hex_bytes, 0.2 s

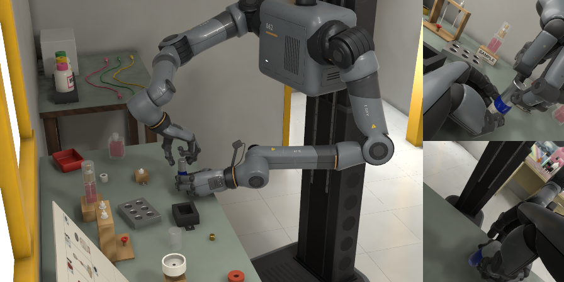R -102 794 1538, 0 100 1, 94 0 34, 33, tips 17 22 124, 26 72 124, 6 72 125, -13 40 66. L -93 848 1524, -67 32 67, 71 0 71, 19, tips 15 -26 123, 25 -62 125, 6 -62 125, -14 -43 56. Base. Camera 884, -1 43 90, 100 1 0

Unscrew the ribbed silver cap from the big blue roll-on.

8058168077FD7FFC45A71800800800800800800800800800800800800800800800800800800F54800800800800800800800800800800800800800800800
